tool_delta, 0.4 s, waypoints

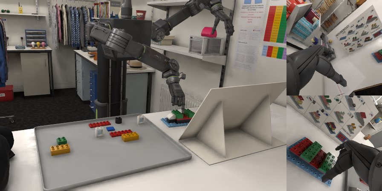R 187 394 1115, 0 100 0, 33 0 -94, 61, tips 12 -11 103, 13 89 104, 5 37 64, -9 34 55, -18 33 50. L 405 47 1322, 0 100 0, -59 0 81, 81, tips 13 10 103, 18 -89 104, 3 -89 105, -11 -90 102, -24 -88 86. Base. Camera 471, 1 29 96, 100 -5 0

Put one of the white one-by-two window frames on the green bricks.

R491499488500500484479t500513501i500482502m501500499r500500500l500500500 L499500500500500500500 B500500500
